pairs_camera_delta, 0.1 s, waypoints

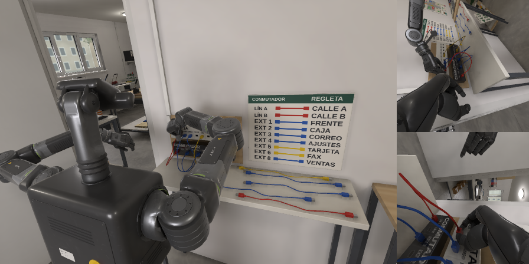R -109 15 1123, 27 41 87, -94 -6 32, 0, tips 17 36 124, 17 59 125, 7 45 63, -10 43 56, -22 42 50. L -363 92 1056, 12 47 87, -99 7 9, 9, tips 15 -30 125, 15 -64 125, 6 -43 74, -10 -40 66, -21 -39 59. Base. Camera 1456, -10 -93 -36

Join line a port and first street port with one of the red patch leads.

R: position x=+8 y=-4 z=+8 rotation rx=+1.6 ry=+0.4 rz=-0.4 grip=-1 thumb thumb_x=+2 thumb_y=+31 thumb_z=-15 index index_x=+6 index_y=-33 index_z=-18 middle middle_x=+0 middle_y=+0 middle_z=+0 ring ring_x=+0 ring_y=-1 ring_z=+0 little little_x=+0 little_y=+0 little_z=+0 | L: position x=+0 y=+0 z=+0 rotation rx=+0.3 ry=+0.4 rz=+0.1 thumb thumb_x=+1 thumb_y=+0 thumb_z=-1 index index_x=+1 index_y=+1 index_z=+0 middle middle_x=+0 middle_y=+0 middle_z=+0 ring ring_x=+0 ring_y=+0 ring_z=+0 little little_x=+0 little_y=+0 little_z=+0 | base forward=+0 left=+0 turn_left=+0.0
